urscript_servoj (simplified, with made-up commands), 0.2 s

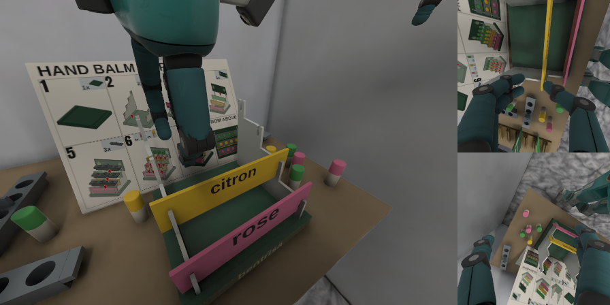R joints 100 120 -72 129 -63 95 91, 268 -400 344, 1 1 -100, -54 84 0, 126, tips 0 -75 146, 12 74 147, -12 74 147. L joints 107 24 -80 112 -98 87 -68, 340 -72 213, 26 1 -97, -97 -1 -26, 29, tips 0 24 145, 12 -23 146, -12 -23 146. Torso joints 479. Base. Head -30 33. Camera 185 -45 292, 73 -42 -55, -50 -87 0
right: servoj([1.7471, 2.0900, -1.2622, 2.2556, -1.1065, 1.6573, 1.5795])
right: rq_move(0)
right: set_thumb([0.000, -0.075, 0.146])
right: set_index([0.012, 0.074, 0.147])
right: set_middle([-0.012, 0.074, 0.147])
left: servoj([1.8702, 0.4121, -1.3973, 1.9549, -1.7061, 1.5149, -1.1841])
left: rq_move(195)
left: set_thumb([0.000, 0.024, 0.145])
left: set_index([0.012, -0.023, 0.146])
left: set_middle([-0.012, -0.023, 0.146])
set_torso([0.479])
set_base([0.000, 0.000, 0.0000])
set_head([-0.5220, 0.5802])

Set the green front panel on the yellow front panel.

right: servoj([1.7476, 2.0903, -1.2613, 2.2565, -1.1066, 1.6583, 1.5805])
left: servoj([1.8187, 0.6055, -1.3969, 2.1144, -1.6999, 1.5061, -1.2186])
left: set_thumb([0.000, 0.023, 0.145])
left: set_middle([-0.012, -0.024, 0.146])
set_base([0.000, 0.000, -0.0001])
